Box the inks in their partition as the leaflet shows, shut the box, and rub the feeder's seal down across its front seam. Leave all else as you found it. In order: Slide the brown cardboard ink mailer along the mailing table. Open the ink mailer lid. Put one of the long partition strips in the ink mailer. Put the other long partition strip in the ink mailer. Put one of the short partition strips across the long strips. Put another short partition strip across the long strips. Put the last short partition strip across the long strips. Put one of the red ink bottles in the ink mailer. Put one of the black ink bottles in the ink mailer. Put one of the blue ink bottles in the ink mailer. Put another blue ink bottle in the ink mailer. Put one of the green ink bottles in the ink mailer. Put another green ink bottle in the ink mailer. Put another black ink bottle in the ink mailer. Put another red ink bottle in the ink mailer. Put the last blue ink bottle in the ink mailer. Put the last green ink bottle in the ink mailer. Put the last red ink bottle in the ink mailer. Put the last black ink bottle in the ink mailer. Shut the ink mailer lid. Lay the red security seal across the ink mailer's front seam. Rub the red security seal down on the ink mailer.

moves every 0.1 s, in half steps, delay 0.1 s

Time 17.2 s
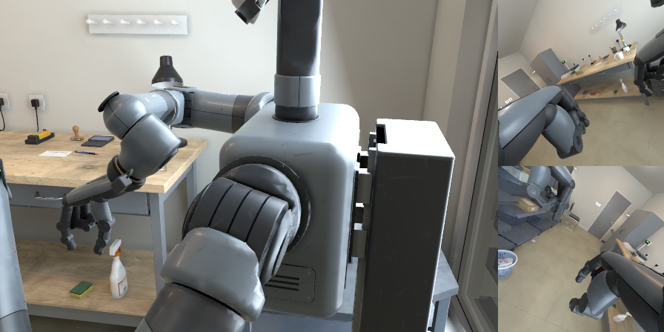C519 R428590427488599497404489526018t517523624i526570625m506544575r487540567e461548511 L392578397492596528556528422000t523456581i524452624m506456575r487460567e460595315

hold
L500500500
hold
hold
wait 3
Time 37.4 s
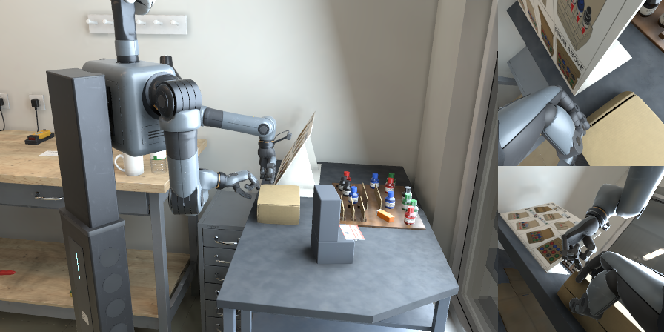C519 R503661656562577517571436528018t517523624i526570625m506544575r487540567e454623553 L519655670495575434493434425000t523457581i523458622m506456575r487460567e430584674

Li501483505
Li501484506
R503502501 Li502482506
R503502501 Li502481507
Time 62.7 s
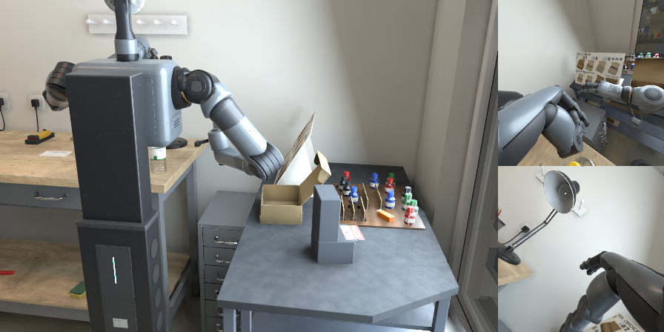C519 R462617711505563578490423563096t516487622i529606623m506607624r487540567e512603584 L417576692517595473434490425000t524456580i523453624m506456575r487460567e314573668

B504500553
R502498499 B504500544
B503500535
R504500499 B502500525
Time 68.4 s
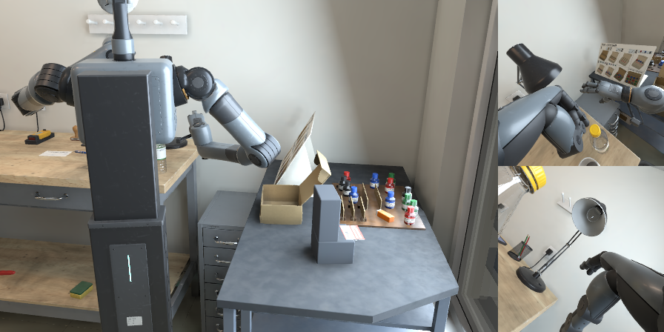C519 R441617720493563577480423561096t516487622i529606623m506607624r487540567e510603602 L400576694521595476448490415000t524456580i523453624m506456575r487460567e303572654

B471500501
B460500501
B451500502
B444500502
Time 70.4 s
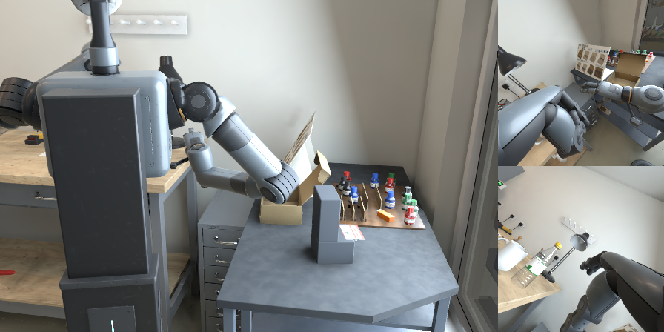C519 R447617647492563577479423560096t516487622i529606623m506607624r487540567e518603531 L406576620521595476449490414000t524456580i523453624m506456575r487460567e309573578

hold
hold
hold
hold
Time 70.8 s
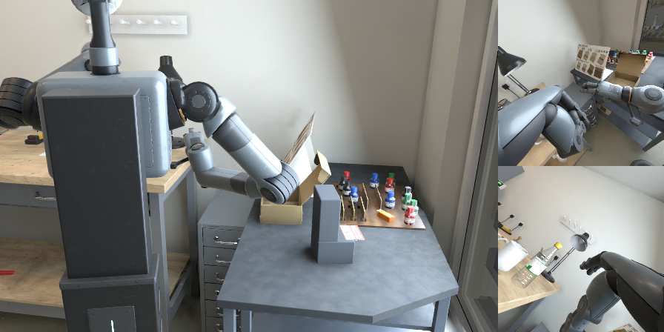C519 R447617647492563577479423560096t516487622i529606623m506607624r487540567e518603531 L406576620521595476449490414000t524456580i523453624m506456575r487460567e309573578

hold
hold
hold
hold
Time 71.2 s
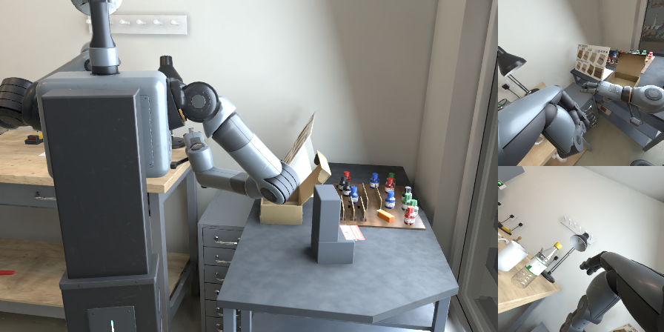C519 R447617647492563577479423560096t516487622i529606623m506607624r487540567e518603531 L406576620521595476449490414000t524456580i523453624m506456575r487460567e309573578

hold
hold
hold
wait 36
R487490522508492487500t500512502i499495501m500494500
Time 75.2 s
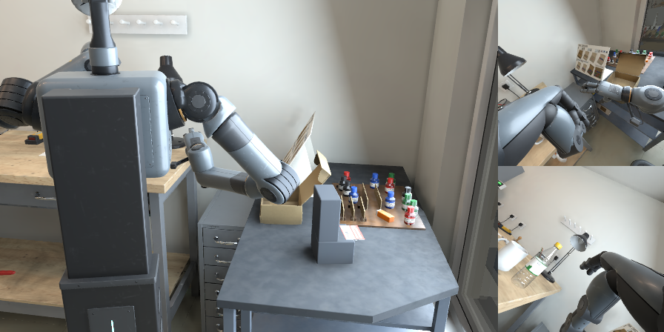C519 R447617647492563577479423560096t516487622i529606623m506607624r487540567e518603531 L406576620521595476449490414000t524456580i523453624m506456575r487460567e309573578

R472478546516486473500t500517502i499489501m500488500
R462466571525480457500t500516501i499489501m500488500
R456458586531474444500t500511500i499488500m500488500
R460450591535474437500t500511500i499488500m500488500e508468612
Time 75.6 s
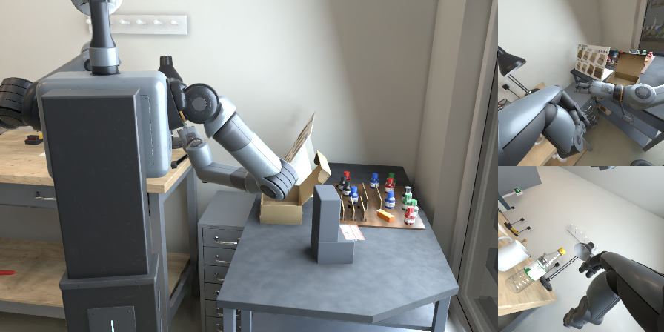C519 R439610661497550587448425541071t517505624i528593625m506593624r487540567e518602548 L406576620521595476449490414000t524456580i523453624m506456575r487460567e309572578

R471446585535478432500t500514500i499489500m500488500e508456607
R484444580535484432500t500515500i499488500m500488500e508452593
R495444576535486432500t500511500i499488500m500488500e505446581
R507446574533490431500t500509500i499488500m500488500e508440569
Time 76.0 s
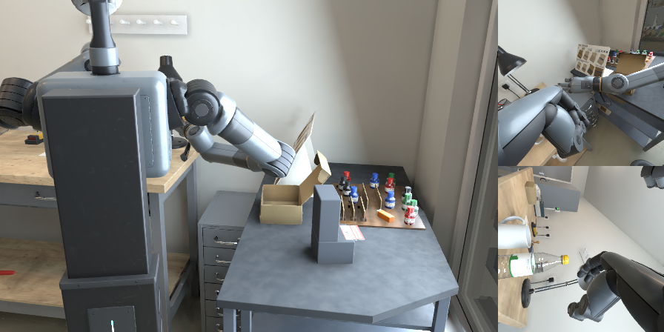C519 R435597679504525597413454515039t517521624i526577625m506577625r487540567e519592569 L406576620521595476449490414000t524456580i523453624m506456575r487460567e309572578

R518446570532494429500t500509500i499488500m500488500e511434560
R531446563532496429500t500506500e513432548
R543446561530496430500t501508498i500495499m500496499r500500499e513430538
R554450555528498429500t500500499i500497500m500498500r500501500e516428528
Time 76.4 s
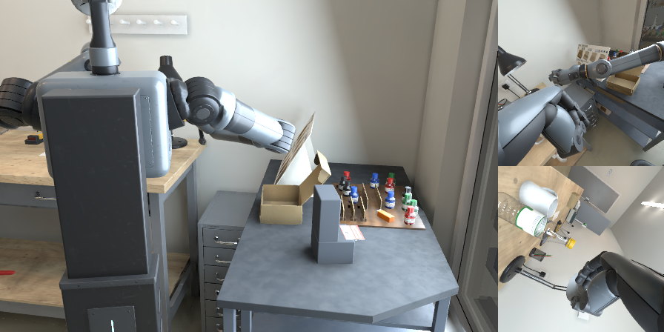C519 R440586692507500600400496507020t517529624i525566625m506566625r487540567e521578580 L406576620521595476449490414000t524456580i523453624m506456575r487460567e309572578

R564454549525502427500t500502499i500498499e515438518
R574458542523502428500t501513496i499492498m500493498r500500498e516454503
R585462536523502426500t500499501i500498500m500498500r500499500e515466495
R595468528520504425500t500501500m500498499e519466487
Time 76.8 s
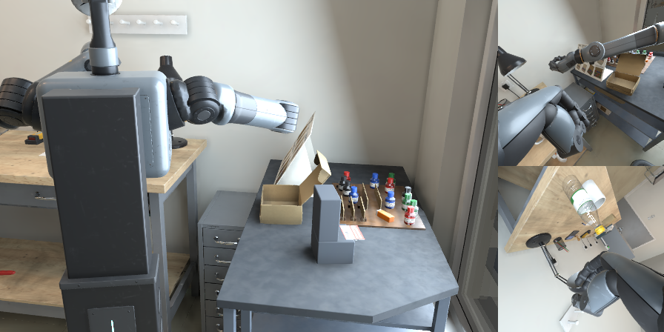C519 R457574703500476597416553513006t517537621i525560623m506561623r487540565e525567581 L406576620521595476449490414000t524456580i523453624m506456575r487460567e309573578

R603474521514504425500t501510497i500495499m500494498r500500499
R608482511509502425500t500500501i500499500m500499500r500501500
R613488500507502423500t501506499i500496499m500497500r500501499
R615498489502500423500t499491503i500504501m500504502r500500501
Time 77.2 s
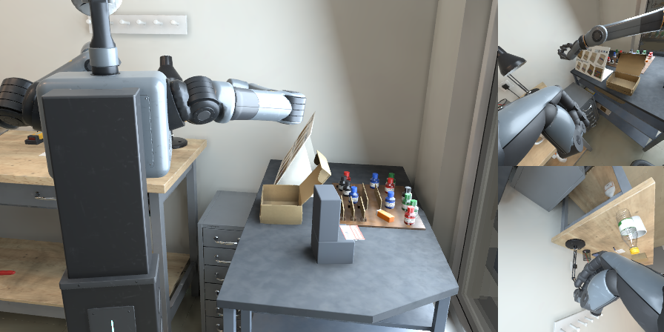C519 R477570706488471595452585519003t518539622i525558624m506559623r487540566e530558576 L406576620521595476449490414000t524456580i523453624m506456575r487460567e309573578

R618506479498498422500
R616514469492496424500
R615518459486494424500r500500501
R614526449480490426500
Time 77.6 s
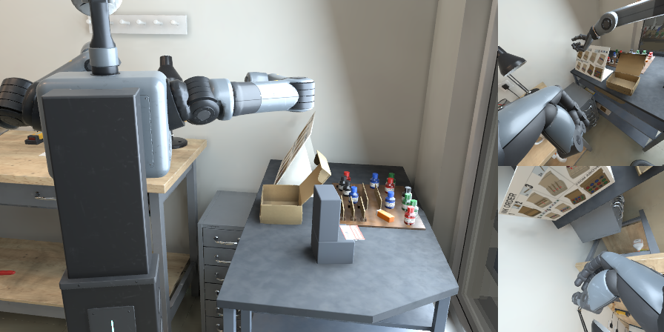C519 R505573699470490595513598515013t517532624i525562624m506562624r487540566e535546567 L406576620521595476449490414000t524456580i523453624m506456575r487460567e309573578

R610532440476488428500
R602536430471486430500
R595538422465482432500
R588540414460480436500
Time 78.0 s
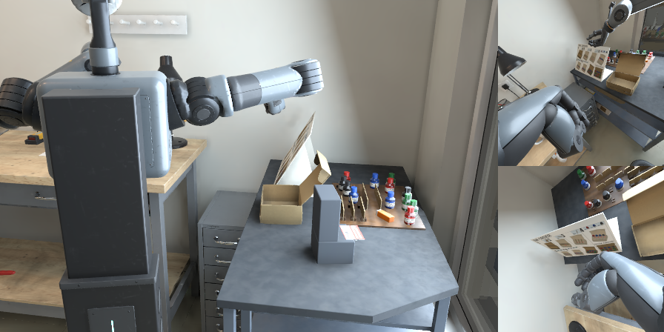C519 R525581687464522591556583502013t517532624i525562624m506562624r487540567e536533556 L406576620521595476449490414000t524456580i523453624m506456575r487460567e309573578

R582540407457478439500
R573540402453476445500
R566540400450474448500
R559538396445472452500
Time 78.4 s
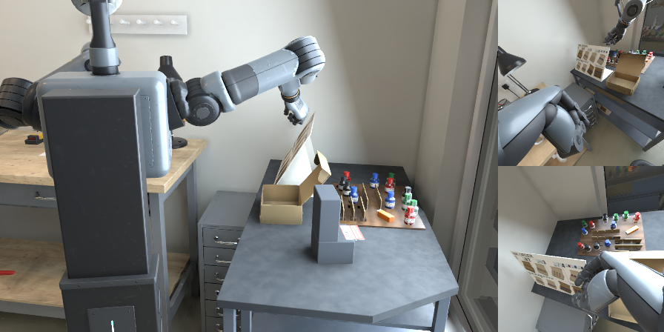C519 R542591666470564570587549492013t517532624i525562624m506562624r487540567e532520550 L406576620521595476449490414000t524456580i523453624m506456575r487460567e309573578

R552536390442472455500
R543530389439472460500
R538528387437470465500
R532524387434470470500e488480489
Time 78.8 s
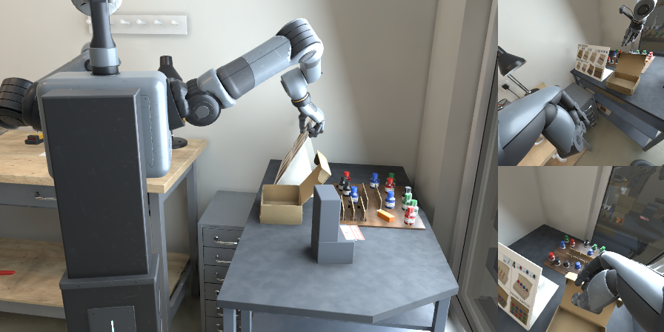C519 R555600637487596524599513500013t517532624i525562624m506562624r487540567e528511546 L406576620521595476449490414000t524456580i523453624m506456575r487460567e309573578

R525518391436472474500e493488492
R515512412444478480500
R510508437459484487500
R503506467478492493500
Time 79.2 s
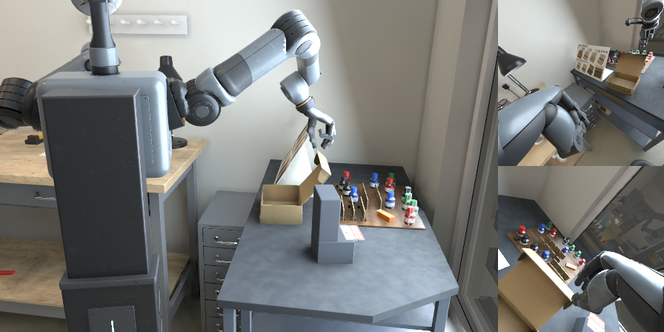C519 R560602618501599486599501513013t517532624i525562624m506562624r487540567e526508545 L406576620521595476449490414000t524456580i523453624m506456575r487460567e309573578

hold
R498502501498500501500
hold
R500500500
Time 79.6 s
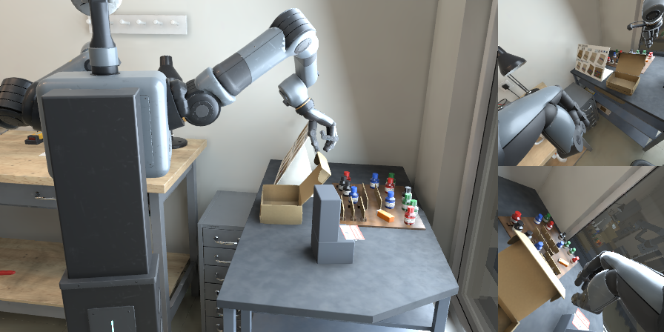C519 R560603615503598480599500515013t517532624i525562624m506562624r487540567e526508546 L406576620521595476449490414000t524456580i523453624m506456575r487460567e309573578

hold
hold
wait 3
B500500499
B502500491
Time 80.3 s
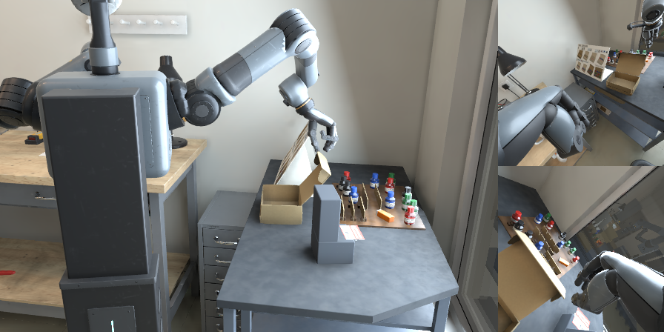C519 R560603615503598480599500515013t517532624i525562624m506562624r487540567e526508545 L406576620521595476449490414000t524456580i523453624m506456575r487460567e309573578

B504500475
R502500499 B506500456
L505500502 B507500442
R505502496 B509499435
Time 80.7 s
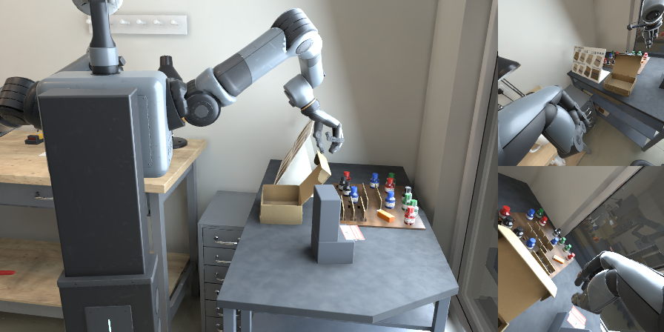C519 R568602604502598479600500507013t517532624i525562624m506562624r487540567e528508535 L414576622520595475442490419000t524456580i523453624m506456575r487460567e317573592

L506500498 B509499433
R501500497 B509499437
B507500447
R496498501 B506500461
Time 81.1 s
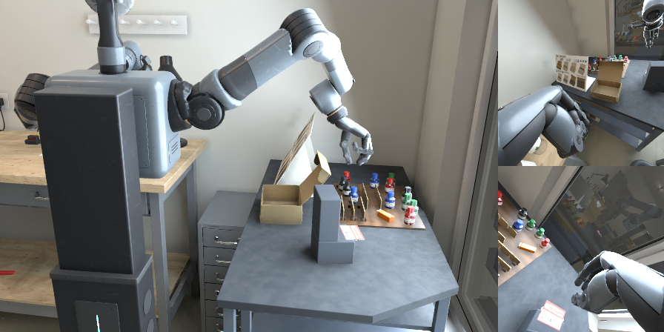C519 R583603576497598480599500487013t517532624i525562624m506562624r487540567e530508517 L436576624514595471427490432000t524456580i523453624m506456575r487460567e333572613

L496500499 B503500478
hold
R497498503 L494500502
L496498499
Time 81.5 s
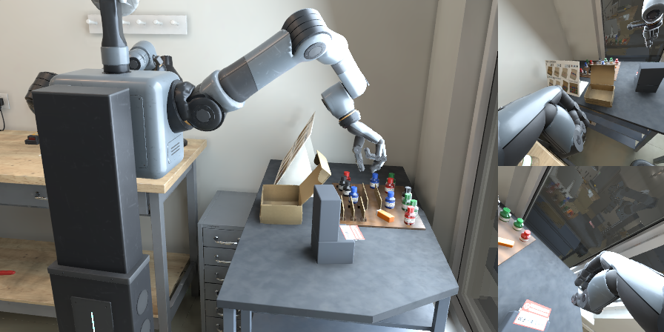C519 R586603567496598480598500481013t517532624i525562624m506562624r487540567e530508513 L442576623512595471424490436000t524456580i523453624m506456575r487460567e337573616

hold
hold
hold
L500500500
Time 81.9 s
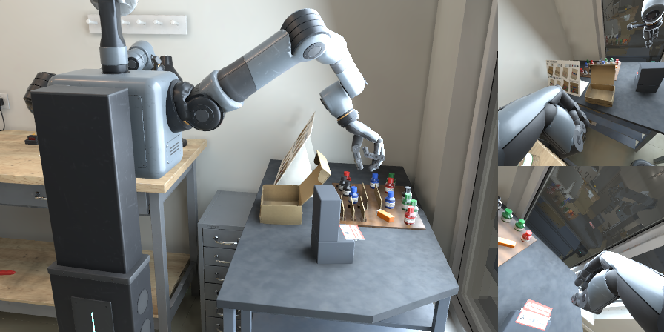C519 R585603568496598480598500482013t517532624i525562624m506562624r487540567e530508514 L441576624512595471424490436000t524456580i523453624m506456575r487460567e337573616

hold
hold
hold
hold
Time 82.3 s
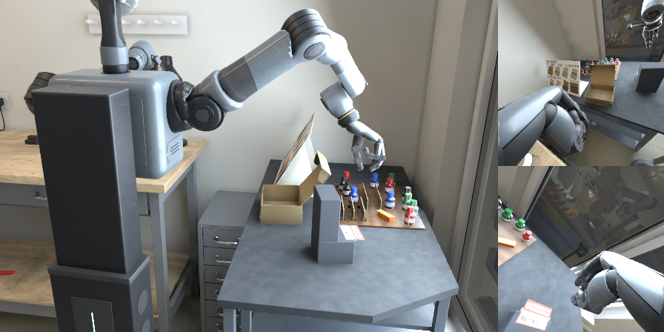C519 R585603568496598480598500482013t517532624i525562624m506562624r487540567e530508514 L441576624512595471424490436000t524456580i523453624m506456575r487460567e337573616

hold
B503500500
B510500501
B521500502
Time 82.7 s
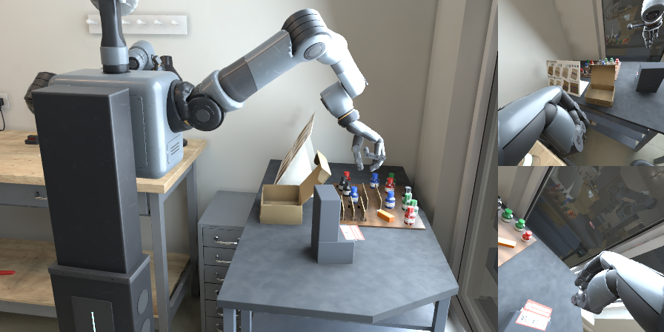C519 R586602569496598480598500482013t517532624i525562624m506562624r487540567e531508515 L442576624512595471424490436000t524456580i523453624m506456575r487460567e337573618

B533500504
B544500505
B552500506
B558500506
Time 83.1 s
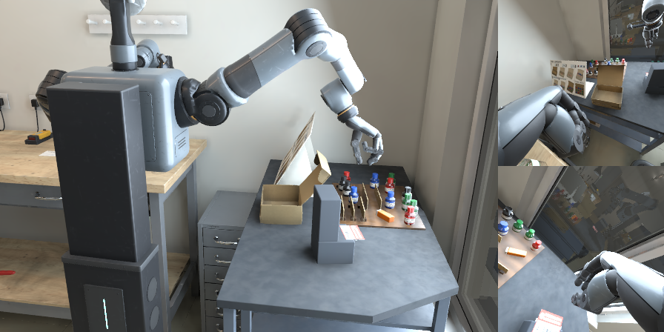C519 R589603589496598480599500483013t517532624i525562624m506562624r487540567e534508534 L444576643513595471425490435000t524456580i523453624m506456575r487460567e340573634

B562500506
B565501506
B566501507
B564501506
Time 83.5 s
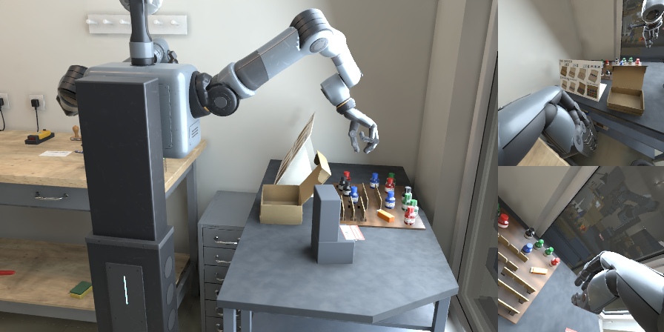C519 R593603620497598480599500485013t517532624i525562624m506562624r487540567e540508564 L448576670513595471426490433000t524456580i523453624m506456575r487460567e343573660

B561500504
B555500503
B547500504
B538500504
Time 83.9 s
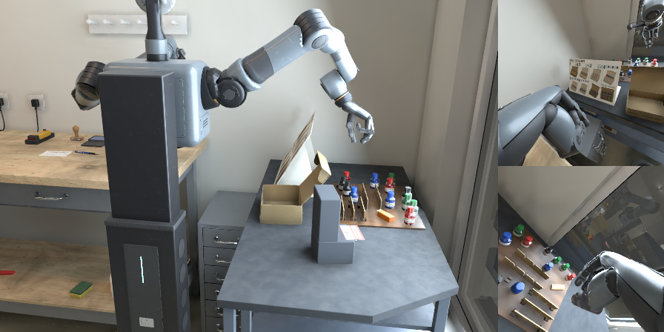C519 R597603646497598479599500486013t517532624i525562624m506562624r487540567e544508589 L451576696514595471427490433000t524456580i523453624m506456575r487460567e346573683

B528500503
B516500502
hold
hold
